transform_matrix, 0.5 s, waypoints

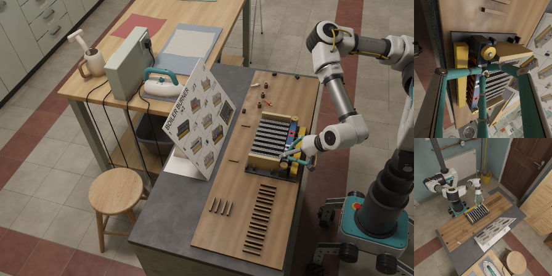R 433 181 83, 53 -24 -81, 76 -29 59, 15, tips 0 -9 196, 15 7 199, -15 7 199. Base. Camera 321 1094 1202, 29 -60 -74, -93 -36 -7
matrix: 0.380 0.755 0.534 0.433 0.925 -0.295 -0.241 0.181 -0.024 0.586 -0.810 0.083; gripper: 0.015; thumb: 0.000 -0.009 0.196; index: 0.015 0.007 0.199; middle: -0.015 0.007 0.199
base: 0.000 0.000 0.000

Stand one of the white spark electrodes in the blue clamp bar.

matrix: 0.380 0.755 0.534 0.433 0.925 -0.295 -0.241 0.181 -0.025 0.585 -0.811 0.083; gripper: 0.025; thumb: 0.000 -0.021 0.198; index: 0.017 0.009 0.199; middle: -0.016 0.008 0.199
